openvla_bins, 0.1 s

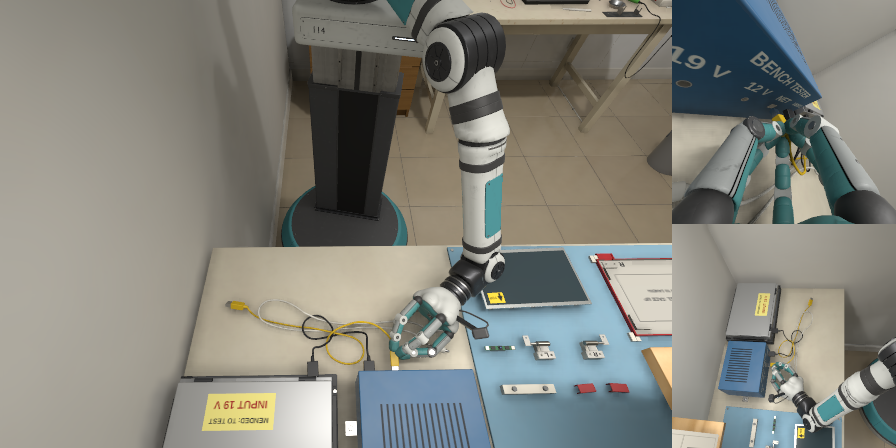R 124 243 642, -73 64 -22, -67 -64 36, 8, tips 0 -9 145, 12 -3 146, 10 9 147, -10 10 146, -12 -4 147. Base. Camera 1525, 0 -57 -82

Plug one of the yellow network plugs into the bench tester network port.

128 129 127 128 128 128 0 128 128 128 128 128 128 128 128 128 128 128 128 128 128 128 128 128 128
